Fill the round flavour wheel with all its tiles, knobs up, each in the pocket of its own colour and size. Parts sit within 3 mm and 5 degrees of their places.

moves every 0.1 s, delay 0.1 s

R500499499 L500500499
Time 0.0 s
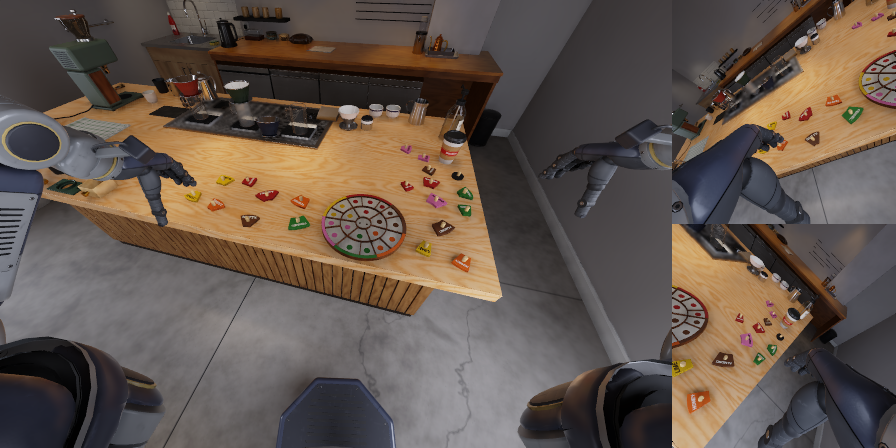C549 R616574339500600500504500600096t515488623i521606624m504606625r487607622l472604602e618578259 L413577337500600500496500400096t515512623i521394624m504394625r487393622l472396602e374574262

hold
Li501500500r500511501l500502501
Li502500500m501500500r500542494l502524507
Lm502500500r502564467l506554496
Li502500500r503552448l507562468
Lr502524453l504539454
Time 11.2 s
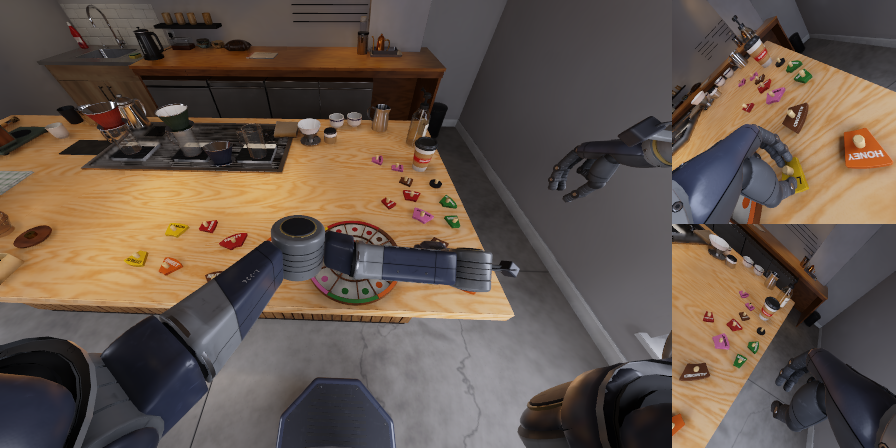C549 R616573338500600500504500600020t515529624i524564625m506564625r490540566l479539560e617577259 L560634326500600500493500400020t515471624i523436625m507436625r490460566l478461559e479578306

Lt500496500i500504500m500505500
Li500504500m500505500
Lt500497500m500505500
Lt500501500i500504500m499500500
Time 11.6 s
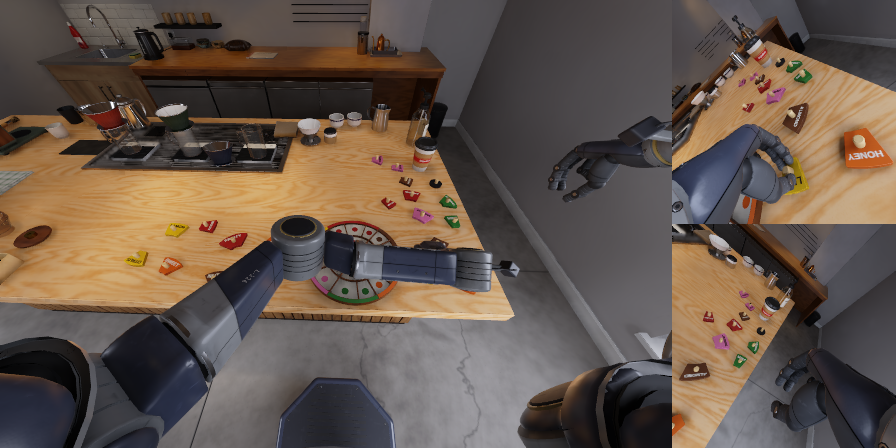C549 R616573338500600500504500600020t515529624i524564625m506564625r490540566l479539560e617577259 L560634326500600500493500400009t515466624i523441625m507442625r490460566l478461559e479578306

Li500504500
Li500504500
Li500505500
Lt500499500
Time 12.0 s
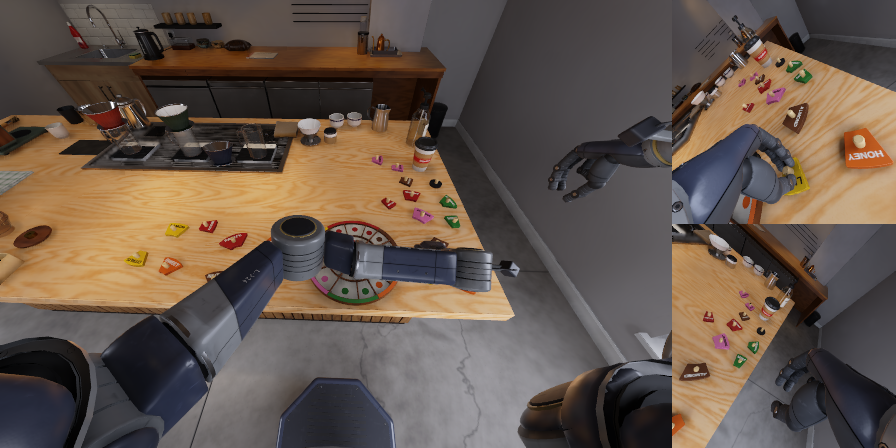C549 R616573338500600500504500600020t515529624i524564625m506564625r490540566l479539560e617577259 L560634326500600500493500400008t515467624i523445625m506442625r490460566l478461559e479578306

Lt500498500i500499500m500501500r500500499
L499498499t500497500i500499500m500502500l501500499
L499495499r500500498
L499489499
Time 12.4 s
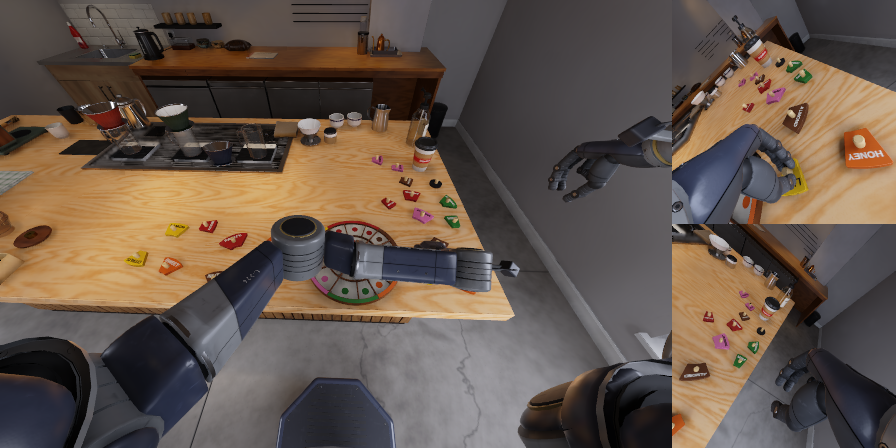C549 R616573338500600500504500600020t515529624i524564625m506564625r490540566l479539560e617577259 L560634326500600500493500400007t515466624i524447625m506443626r490460566l478461559e479578306

L498483499
L498479499
L499479499e501487503
L499482499
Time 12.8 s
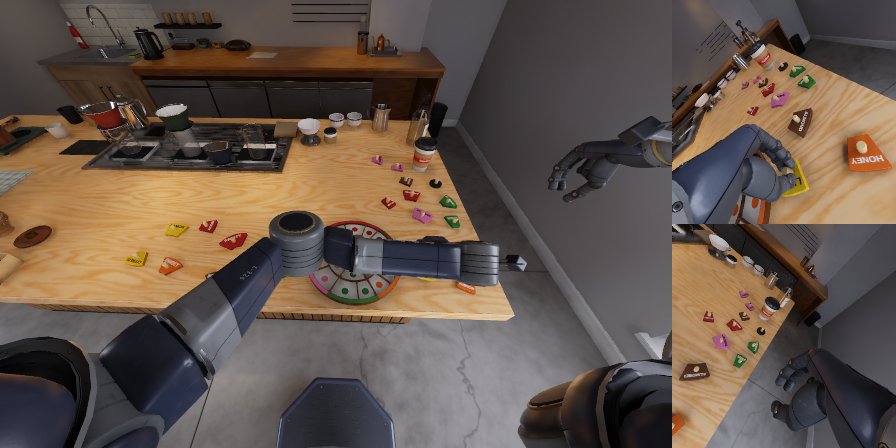C549 R616573338500600500504500600020t515529624i524564625m506564625r490540566l479539560e617577259 L560627326500600500493500400006t515466625i524447626m506443626r490460565l479461558e479575307

L499488499
L499493499
hold
hold
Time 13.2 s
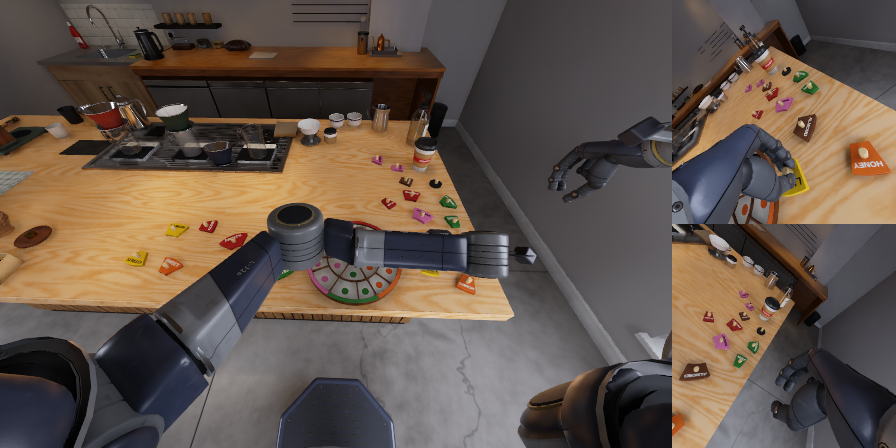C549 R616573338500600500504500600020t515529624i524564625m506564625r490540566l479539560e617577259 L560622326500600500493500400006t515466625i524447626m506443626r490460565l479461558e479572308

hold
L491498500501505500500
L481498503501511500500
L466499508500519500500
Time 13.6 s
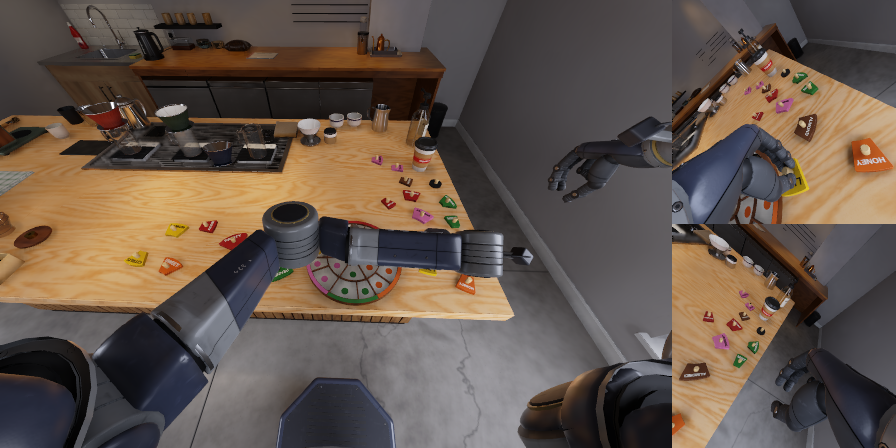C549 R615573338500600500504500600020t515529624i524564625m506564625r490540566l479539560e617577259 L557622326500600501487501401006t515466625i524447626m506443626r490460565l479461558e477572309

L453499511499525500500e434505519
L447499511499528500500e425502514
L447499510500529500500e424502505
L448499510500529500500e426502496
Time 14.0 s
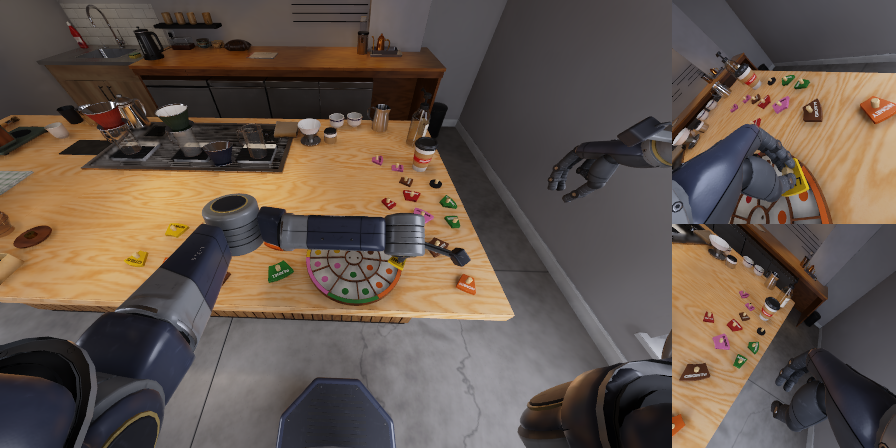C549 R615573338500600500504500600020t515529624i524564625m506564625r490540566l479539560e618577259 L538622331500600500451500413006t515466625i524447626m506443626r490460565l479461558e450574316

L448499511500528500500e430500489
L448500512500528500500e436499483
L447500513499529501500e445497480
L447500513499529501500e453498478
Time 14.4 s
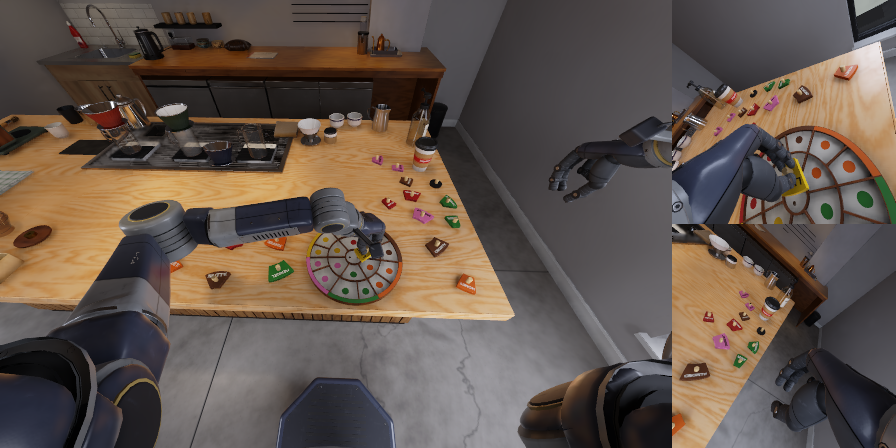C549 R616573338500600500504500600020t515529624i524564625m506564625r490540566l479539560e618577259 L515622337500600500418500442006t515466625i524447626m506443626r490460565l479461558e418574312

L448502512500528500500e462503477
L449504511500529500500e472508479
L453505510500528500500e483510484
L466504507500521499500e492508491
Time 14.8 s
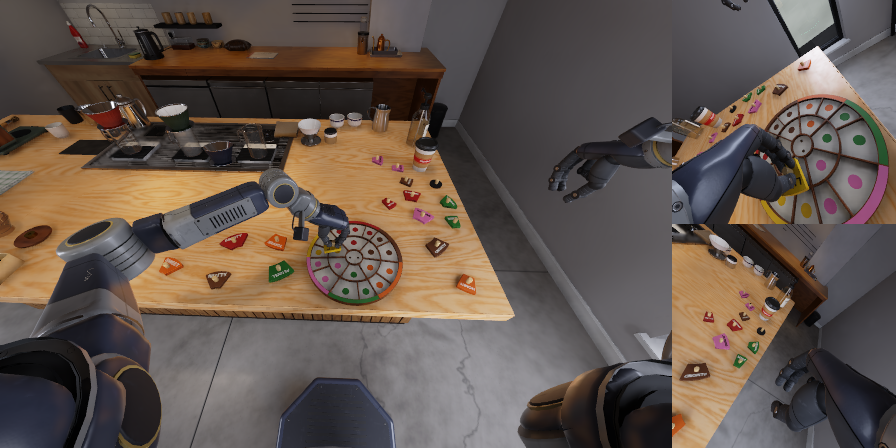C549 R616573338500600500504500600020t515529624i524564625m506564625r490540566l479539560e618577259 L493623343500600500402500481006t515466625i524447626m506443626r490460565l479461558e401575302

L481503503500513500500
L491501501500506501500
L497500499500502500500
hold
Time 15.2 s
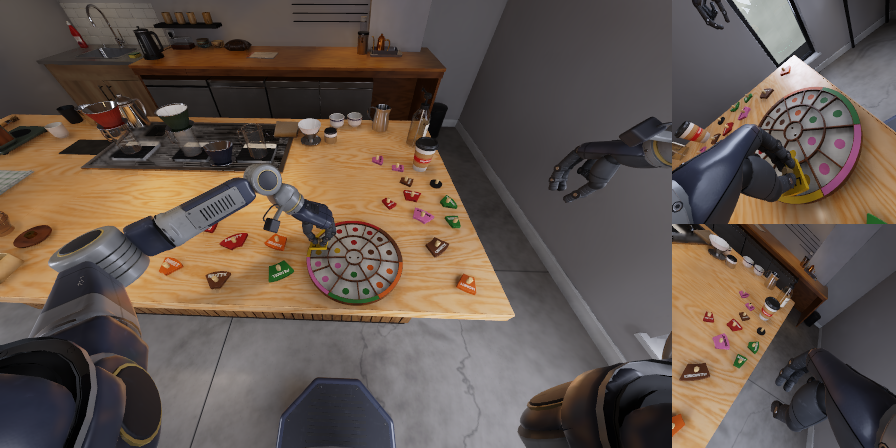C549 R616573338500600500504500600020t515529624i524564625m506564625r490540566l479539560e618577259 L485624344500600500400500498006t515466625i524447626m506443626r490460565l479461558e398577299

hold
hold
L500501498
L501503497
L501507496
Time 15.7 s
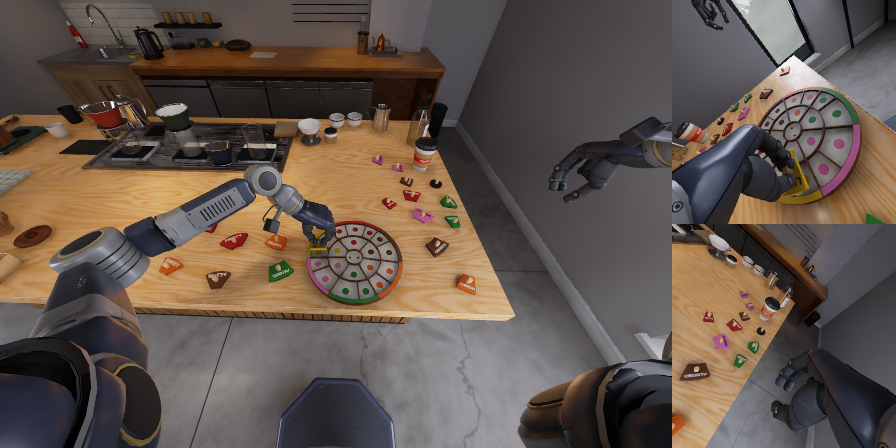C549 R616573338500600500504500600020t515529624i524564625m506564625r490540566l479539560e618577259 L485625344501600500400501498006t515466625i524447626m506443626r490460565l479461558e398578299

L500510496
L499510498
L499509499
L499508499
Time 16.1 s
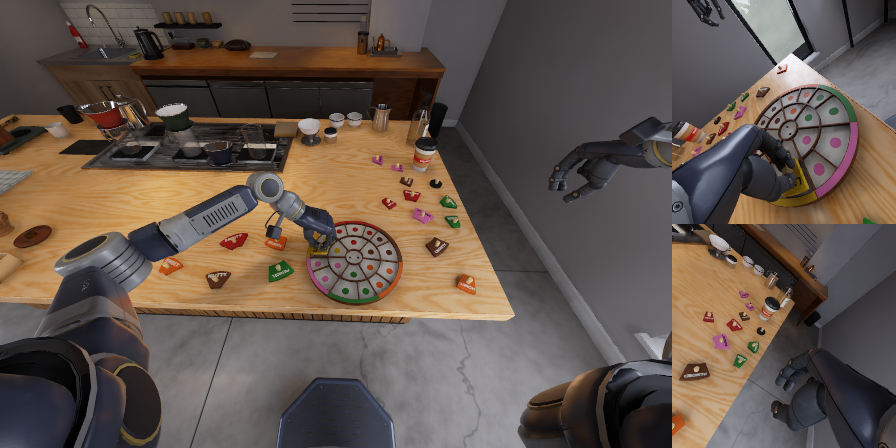C549 R616573338500600500504500600020t515529624i524564625m506564625r490540566l479539560e618577259 L486629343501600500400501498006t515466625i524447626m506443626r490460565l479461558e399580298

L499507499
L499506499
L499505499m500502499
L500504499t499498499
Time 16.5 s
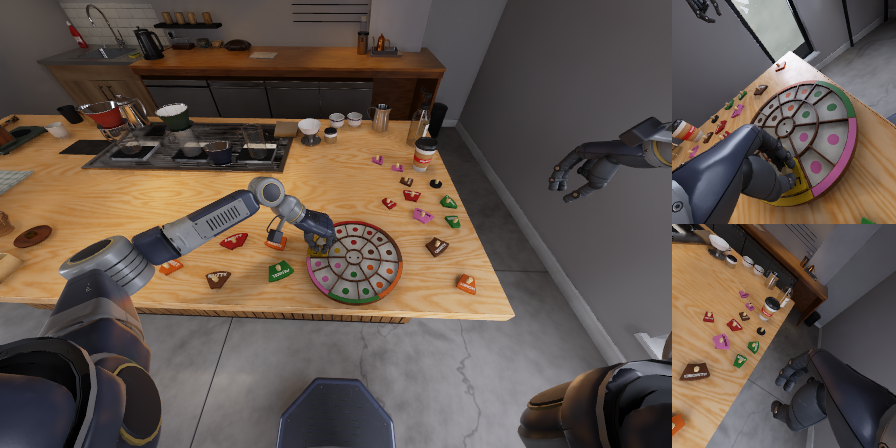C549 R616573338500600500504500600020t515529624i524564625m506564625r490540566l479539560e618577259 L486632343501600500400501499006t516466625i524447625m506443626r490460565l479461558e399582298

L500502499
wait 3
Lt500499500m500501500
Lt500501500i500499500m500499500
L499501499t500502500i500497500m500497500
Lt500504500i500496500m500496500
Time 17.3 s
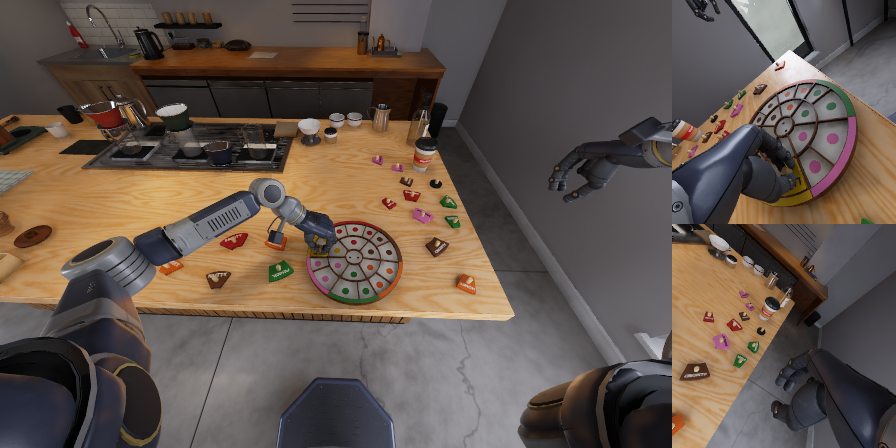C549 R616573338500600500504500600020t515529624i524564625m506564625r490540566l479539560e618577259 L486633343500600500400500498006t515467624i524447625m506444626r490460565l479461558e399583298

Lt500504500i500496500m500496500
Lt500504500
Lt500504500i500498500m500498500
Li500498500
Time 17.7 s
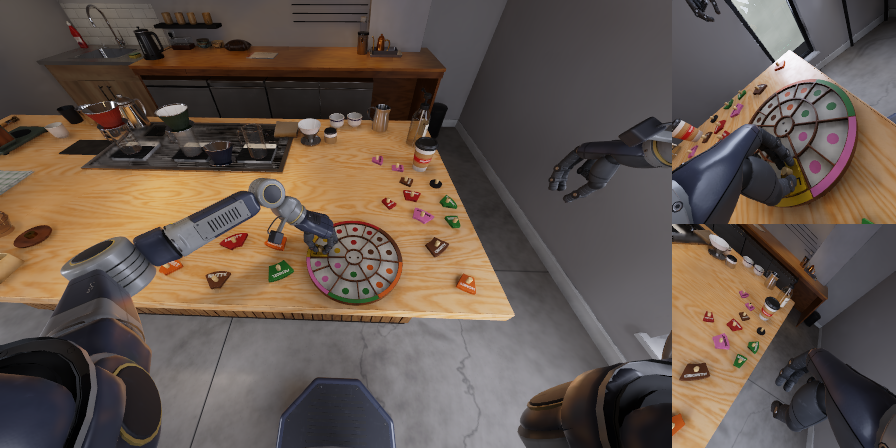C549 R616573338500600500504500600020t515529624i524564625m506564625r490540566l479539560e618577259 L486633343500600500400500499013t516469624i523443625m506440625r490460565l479461558e399583298

Lt500504501
hold
Li500499501m500499501
Li500501501
Li500501500m500501500
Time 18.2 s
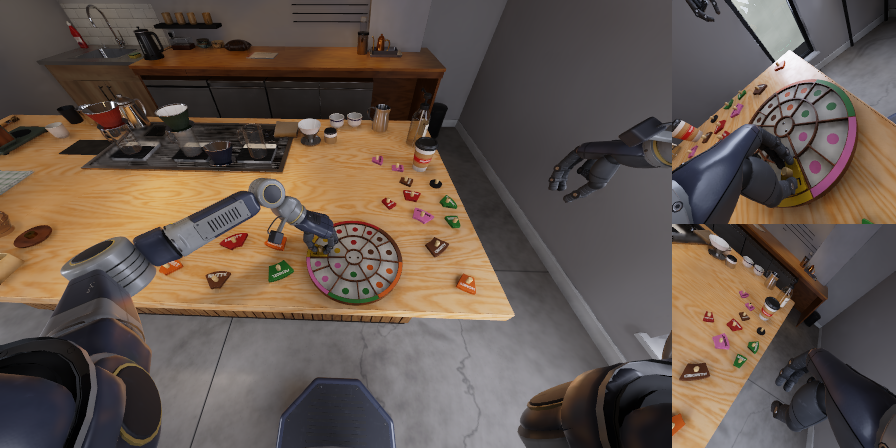C549 R616573338500600500504500600020t515529624i524564625m506564625r490540566l479539560e618577259 L486633343501600500400501498017t515472624i523441626m506438626r490460565l479461558e399583298

Lt500503501i500498500m500498500
L499498499t500504500i500493499m500496499r500500501l500500501e500495502
L499494499
L499486499t500501500i500496500m500498500
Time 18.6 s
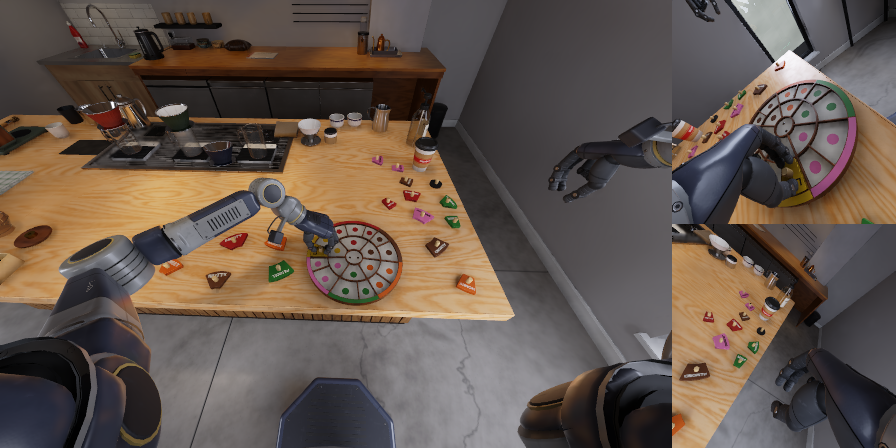C549 R616573338500600500504500600020t515529624i524564625m506564625r490540566l479539560e618577259 L486632343500600500400500499023t515475625i523438625m506436625r490460565l479461559e399582298

L499478499t500496499
L495479500
L490485501500501500500t500496500
L479492506500502500500
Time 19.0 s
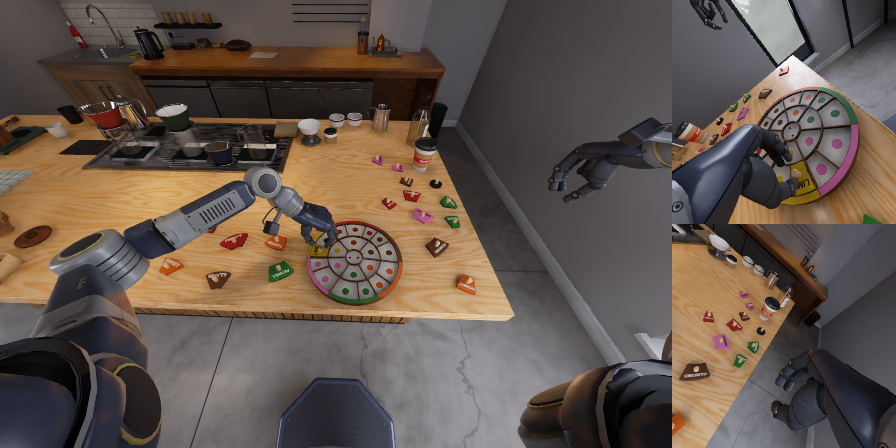C549 R616573338500600500504500600020t515529624i524564625m506564625r490540566l479539560e618577259 L484624344501600500400501499022t515472624i523435626m506435625r490460566l479461559e398579299

L467497510500502500500e490497493
L456501513500503500500e488498490
L449503515500503500500e489499490
L451505515500503500500
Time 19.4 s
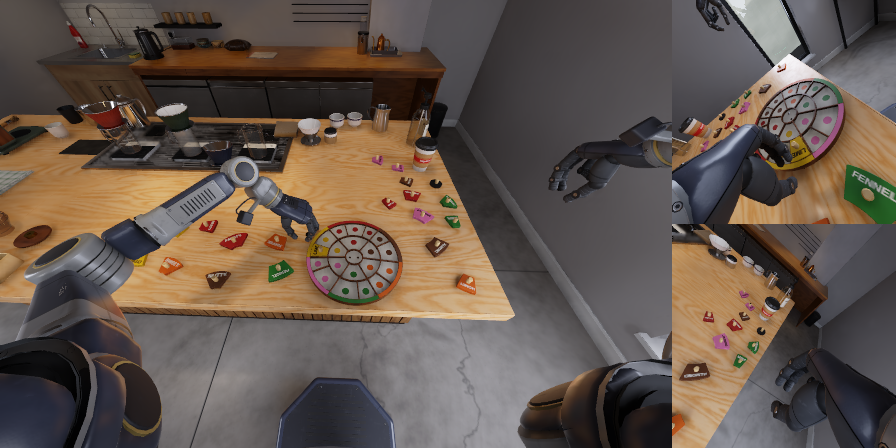C549 R616573338500600500504500600020t515529624i524564625m506564625r490540566l479539560e618577259 L469623349500600500400500503021t516471625i523435626m506435625r490460566l479461559e393577295

L457508513500503500500
L469507510500503501500
L481505505
L491503502
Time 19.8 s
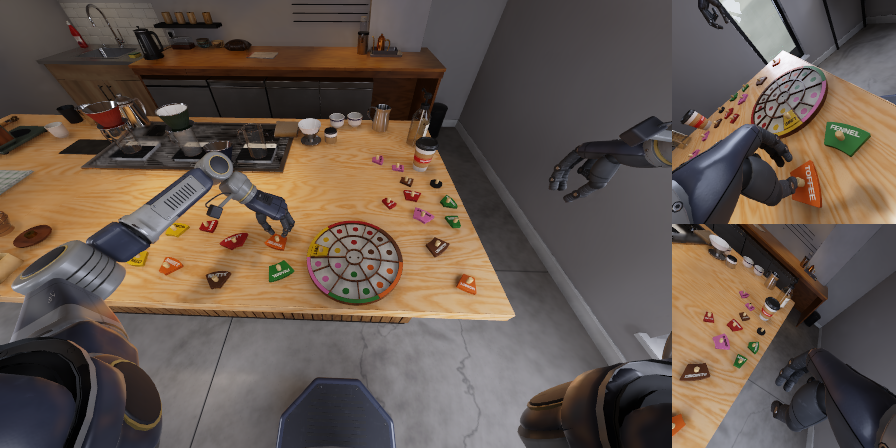C549 R616573338500600500504500600020t515529624i524564625m506564625r490540566l479539560e618577259 L453626355500600500400500507021t516471625i523435626m506435625r490460566l479461559e391578292

L497501500500500500500
hold
hold
hold
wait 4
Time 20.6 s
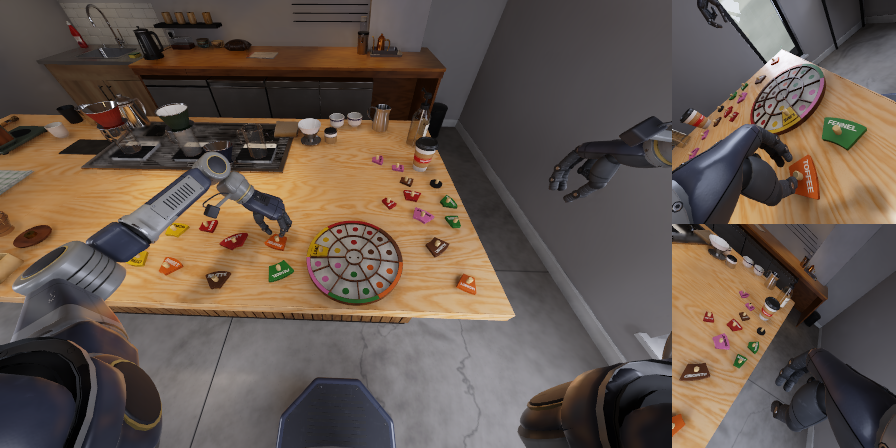C549 R616573338500600500504500600020t515529624i524564625m506564625r490540566l479539560e618577259 L451627355500600500400500507021t516471625i523435626m506435625r490460566l479461559e391578292

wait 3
L500502499
L499505499
L499508499e501501500
L499511499e501502499
L499511499
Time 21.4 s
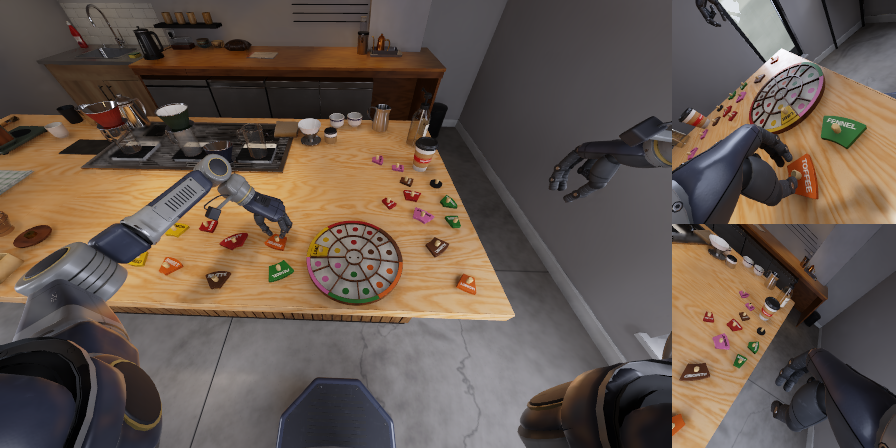C549 R616573338500600500504500600020t515529624i524564625m506564625r490540566l479539560e618577259 L451629355500600500400500507021t516471625i523435626m506435625r490460566l479461559e391579292

L499510499
L499507499
L500504498
L500502498
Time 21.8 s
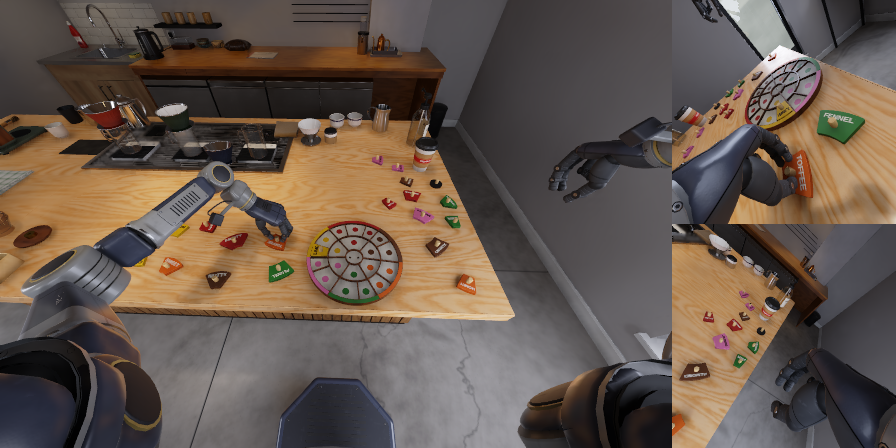C549 R616573338500600500504500600020t515529624i524564625m506564625r490540566l479539560e618577259 L451634355500600500400500507021t516471625i523435626m506435625r490460566l479461559e392581292

hold
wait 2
Lt499494500i500506500m500505500
hold
Lt500494500i500506500m500505500
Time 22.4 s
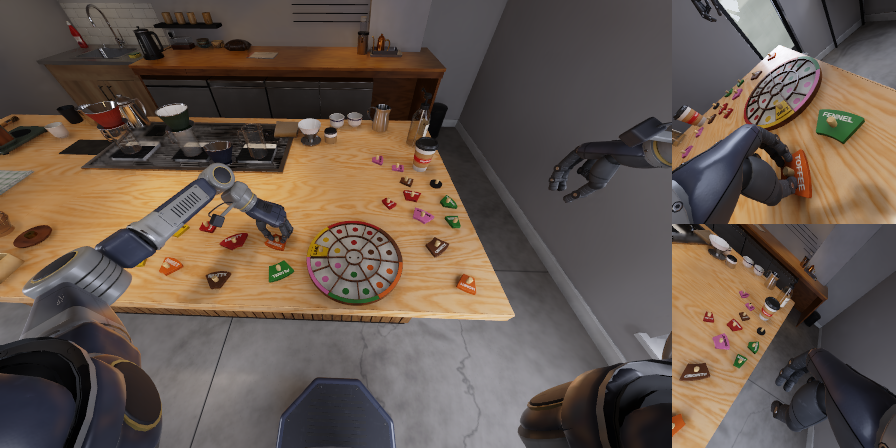C549 R616573338500600500504500600020t515529624i524564625m506564625r490540566l479539560e618577259 L451634355500600500400500507019t515470625i523436626m506436625r490460566l479461559e392581292

Lt500494500i500506500m500505500
Lt500495500i500506500m500505500
Li500506500m500505500
Lt500497499i500502499m500501499
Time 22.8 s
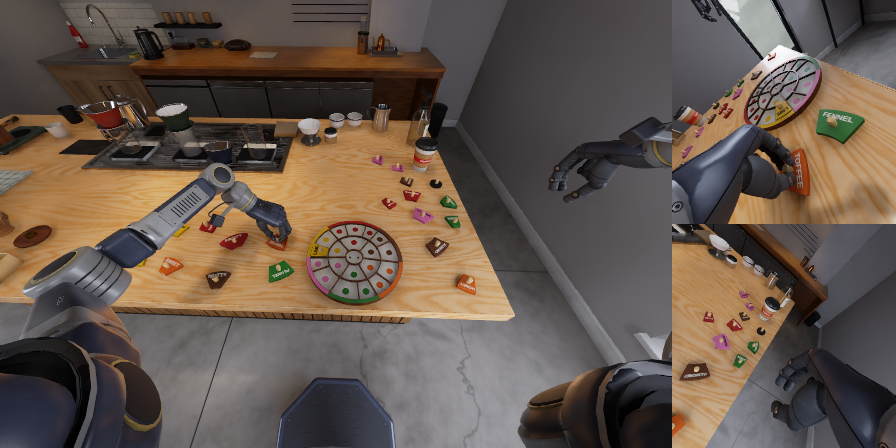C549 R616573338500600500504500600020t515529624i524564625m506564625r490540566l479539560e618577259 L451634355500600500400500507006t515464625i524443626m506442626r490460566l479461559e392581292

hold
L499498499r500499499l500500499
L499495499t501497499
L500490499
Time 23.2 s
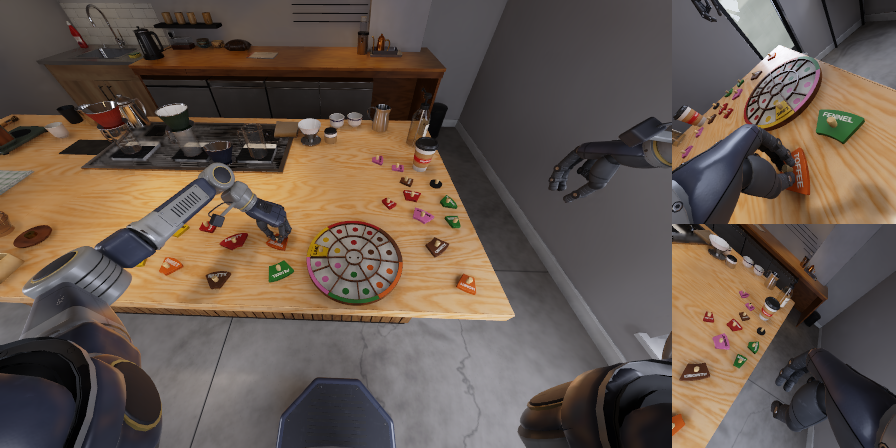C549 R616573338500600500504500600020t515529624i524564625m506564625r490540566l479539560e618577259 L451634355500600500400500507005t515463625i524444626m506442625r490460565l479461559e392581292

L500484499
L499479499
L499478499e497488502
L500482499e498489503
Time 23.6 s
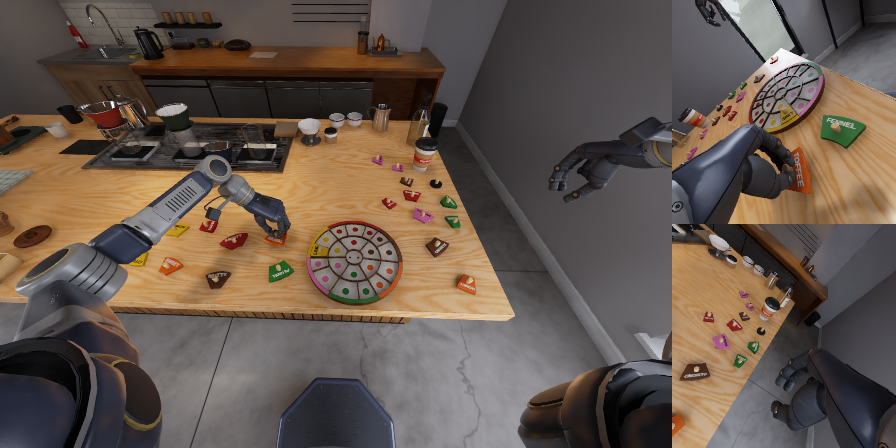C549 R616573338500600500504500600020t515529624i524564625m506564625r490540566l479539560e618577259 L451628355500600500400500507005t515463625i524444626m506442625r490459565l478461558e391579292

L500488499
L499494499
L499497499
hold
